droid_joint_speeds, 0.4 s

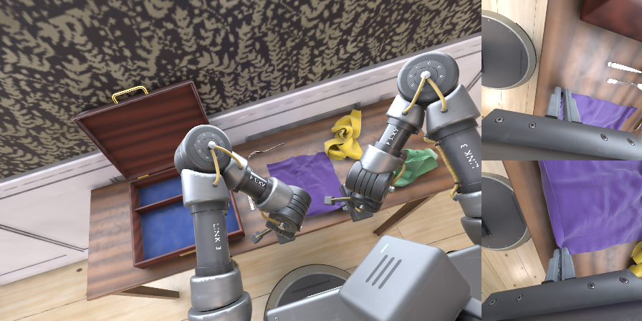R joints 109 6 -126 144 -61 -23 130, 355 -146 20, 21 0 -98, 98 -1 21, 3. L joints 108 -3 -121 137 -64 -18 134, 358 82 21, 22 0 -98, 98 -1 22, 7. Torso joints 607. Base. Camera 128 145 883, 51 -1 -86, -26 -95 -15

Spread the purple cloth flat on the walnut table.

[0.01, 0.02, 0.03, -0.02, 0.02, 0.10, -0.04, 0.95, -0.01, 0.07, 0.01, 0.00, 0.02, 0.04, -0.07, 0.95, 0.000, 0.000, 0.000, 0.000]
